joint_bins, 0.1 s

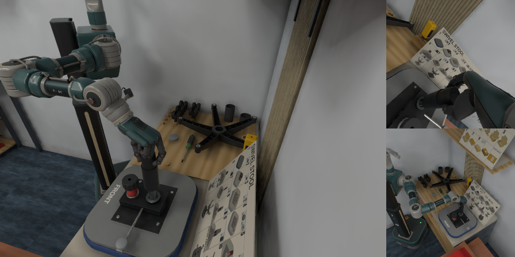R joints 89 145 -87 103 90 -54 -11, 99 -675 995, -7 -13 -99, 84 -54 1, 34, tips 14 21 124, 24 71 125, 6 69 125, -10 43 56, -22 42 51. Torso joints 671. Base. Camera 32 -1149 1429, 33 75 -57, 92 -39 2

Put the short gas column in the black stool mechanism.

128 128 128 129 128 128 128 50 128 128 128 128 128 128 128 128 128 128 128 128 128 128 128 128 128 128 128
